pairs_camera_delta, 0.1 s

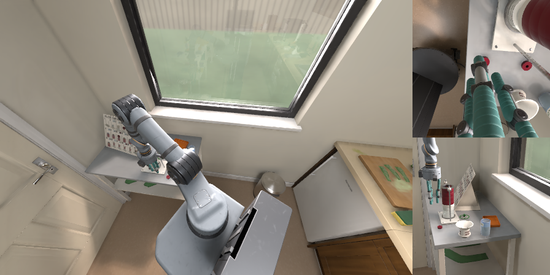R -338 211 921, 0 67 75, -65 -57 51, 30. Base. Camera 991, 0 -67 -75

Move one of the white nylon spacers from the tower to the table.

position x=-30 y=-35 z=-26 rotation rx=+0.0 ry=+2.6 rz=+3.0 | base forward=+0 left=+0 turn_left=+0.0
